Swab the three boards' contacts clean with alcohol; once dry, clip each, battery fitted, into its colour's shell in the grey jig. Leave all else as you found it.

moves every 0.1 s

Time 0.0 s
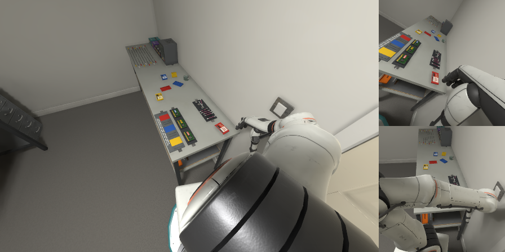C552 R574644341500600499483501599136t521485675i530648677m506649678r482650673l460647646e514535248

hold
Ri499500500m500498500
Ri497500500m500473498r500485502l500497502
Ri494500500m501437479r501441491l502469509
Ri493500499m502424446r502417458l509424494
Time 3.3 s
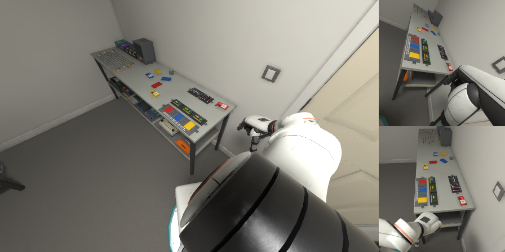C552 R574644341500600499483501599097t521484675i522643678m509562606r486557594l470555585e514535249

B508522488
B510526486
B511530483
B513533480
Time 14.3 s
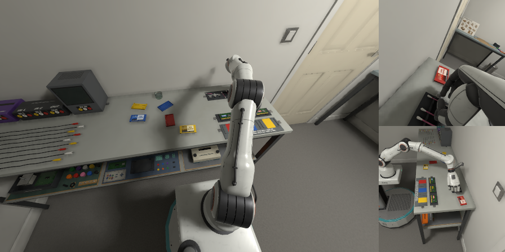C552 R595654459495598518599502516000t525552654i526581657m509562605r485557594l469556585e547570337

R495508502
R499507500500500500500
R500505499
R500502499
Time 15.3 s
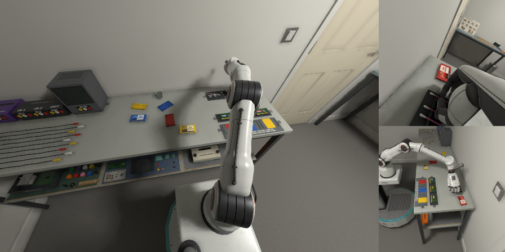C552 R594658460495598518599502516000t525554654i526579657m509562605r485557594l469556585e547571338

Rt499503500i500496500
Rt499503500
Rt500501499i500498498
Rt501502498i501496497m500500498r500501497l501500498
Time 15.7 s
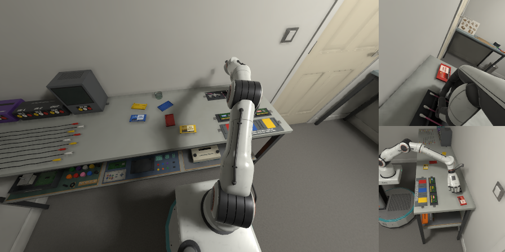C552 R594658460495598518599502516000t524557655i526576657m509562605r485557594l469556585e547571339

R500500499t501503498i501495497m500500496r500501496l501500496
Ri501496499m500500496
R500499499i500498500m500500496r500501497l500501497
R500496499
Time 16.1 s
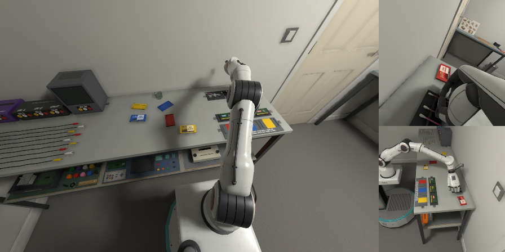C552 R594658460495598518599502516000t525557654i527573656m509562601r486558590l470556581e547571339

R499492499
R498487499
R494484499500499500500t501505498i501497499m500500498r500500498l501500499
R488484498501497501500
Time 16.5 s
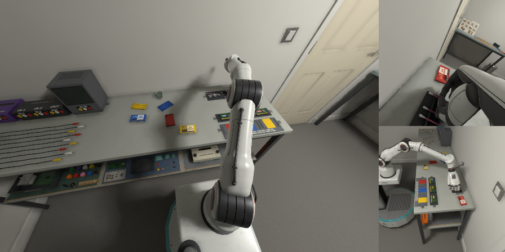C552 R593653460495598518599502517000t525557654i527573656m509562599r486558588l469557580e546570337

R480486498501496502500t501506497i501496498m500501497r500501497l501500498
R473489497502495502500
R468492497502494503500t501507496i501494497m500500498r500501497l500501498
R462493496501492503500t501508496m500500498l500501498
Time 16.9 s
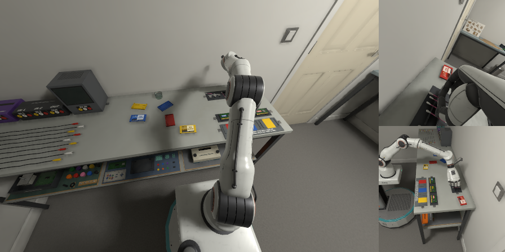C552 R583649459491598520597504523000t525558654i527573656m509563596r486559585l470557578e543563333

R458494496501492503500
R454495497500491504500t501509495i501493496m500501497r500501498l501500498
R450494497499490504500
R445493496498489505500t501510494i501491495m500500498r499501498l500501498
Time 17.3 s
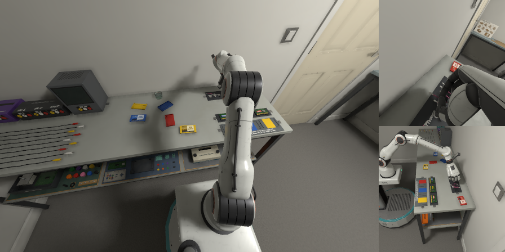C552 R561647458483597518592509537000t525558654i527573656m509563593r486559583l470558575e537558329

R443492496498489505500t501511494m500500498r499501498
R442492497498489506500
R441492497497489506500m500501498r500501498l500500499
R439492497496488507500
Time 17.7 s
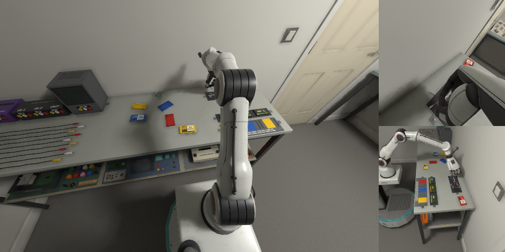C552 R536644456474596511585517551000t525558654i527573656m510564590r485560581l469559574e531556327

R440491496497489507500
R442493497497490507500
R441493497498489508500
R441494497499489509500
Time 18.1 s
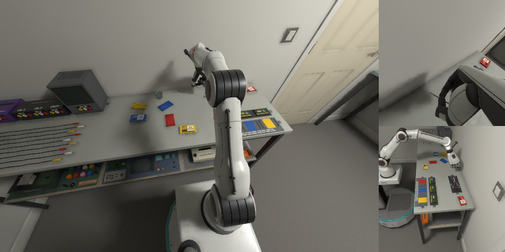C552 R509641454464593502573527562000t525558654i527573656m510564590r486561580l468559573e525557327

R440494496500490510500
R442495496501490510500
R442496496503490510500
R441497496506490511500
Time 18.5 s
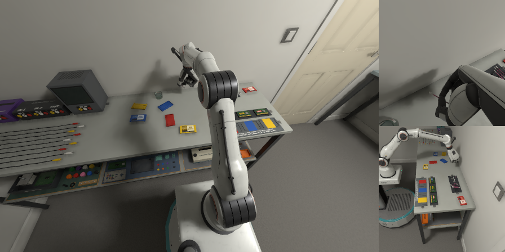C552 R483639453453588497559535573000t525558654i527573656m510564590r486561580l468559573e520558327

R444500496511491512500
R452503495516492512500
R461505494518493511500
R474504496514496509500
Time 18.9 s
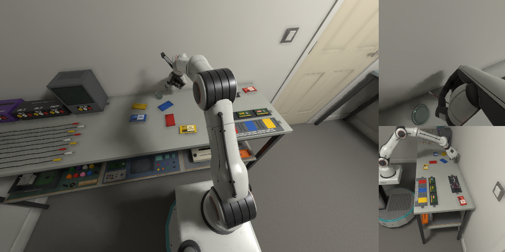C552 R460640451440579506543527586000t525558654i527573656m510564590r486561580l468559573e517553321

R485503498510498506500t502512493m500500499r500501499l501501499
R490502498508498505500
R490502498507498504500
R490502498507498504500
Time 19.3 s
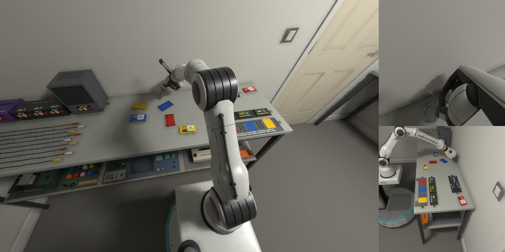C552 R453641451434574513538519591000t525558654i527573656m510564589r486561579l469560572e516552319

R489502498507498504500
R489501498507498504500
R489501498506498503500
R491501498504499502500
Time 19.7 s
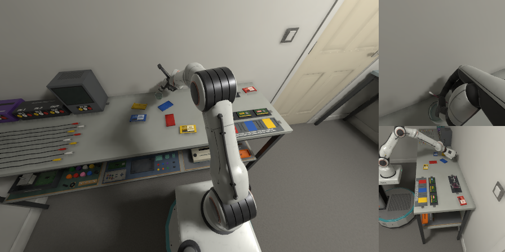C552 R448642450430569517534511593000t525558654i527573656m510564589r486561579l469560572e515552319

R492500499503499502500
R493500499503499502500
R493500498503498502500
R492499498503498502500
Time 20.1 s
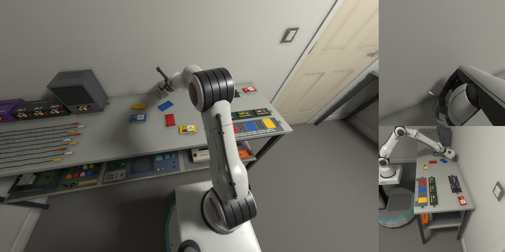C552 R445643450428567519532508594000t525558654i527573656m510564589r486561579l469560572e514552319

R493499499504499502500
R492500499504498502500
R492500499503498502500
R493500499503499502500
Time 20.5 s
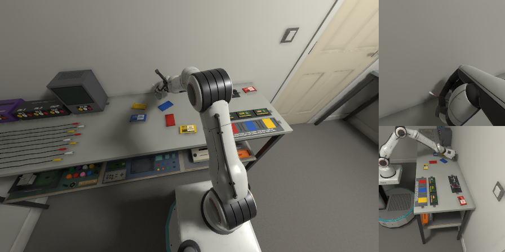C552 R441644450426565519529505596000t525558654i527573656m510564589r486561579l469560572e513553320

R491498499504499502500
R488499499503498502500
R491499500502498502500
R497498500501499501500
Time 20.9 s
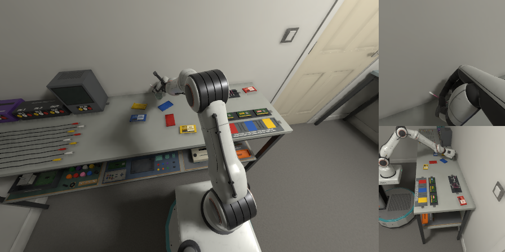C552 R436644449424562520527502596000t525558654i527573656m510564589r486561579l469560572e512554321

hold
R501498499t503512493i502492496
R501500499
R503506499
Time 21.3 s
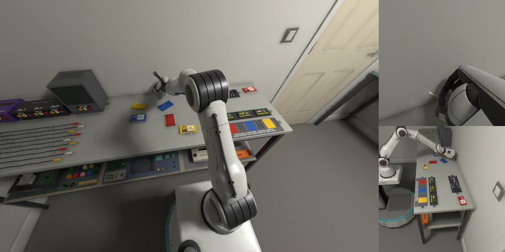C552 R436644450424562520527501596000t525558655i528573656m510564589r486561579l469560572e512554321

R505515498
R505518498
R503516499
R501510499
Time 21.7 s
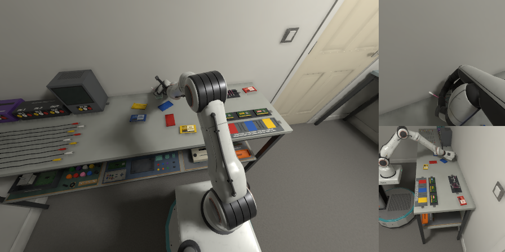C552 R437650449424562520526501596000t525558655i528573656m510564589r486561579l469560572e511557323

R501505499
hold
R501497500
R501491499
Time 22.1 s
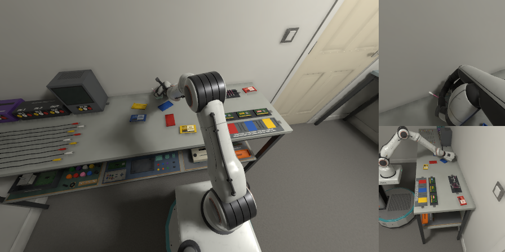C552 R437652449424562520526501596000t525558655i528573656m510564589r486561579l469560572e511557324

R501483499
R501478499
R501477499
R511482494500498499500
